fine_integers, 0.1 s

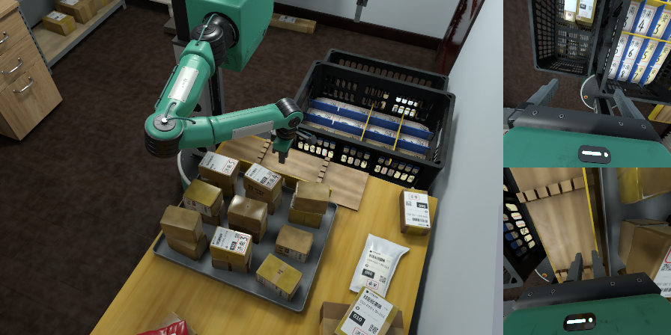R 395 -386 864, -1 1 -100, -2 -100 -1, 18. L 464 284 1047, 0 0 -100, -1 -100 0, 110. Base. Camera 628 -1223 1916, -24 57 -79, 92 38 0
39456,-38588,86369,-31311,317,126,1845,46437,28365,104662,-31366,112,-54,11000,0,0,0

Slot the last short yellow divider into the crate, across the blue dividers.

39272,-40394,84721,-31321,-108,122,1845,46532,28374,104610,-31376,114,-41,11000,-2,1,-4
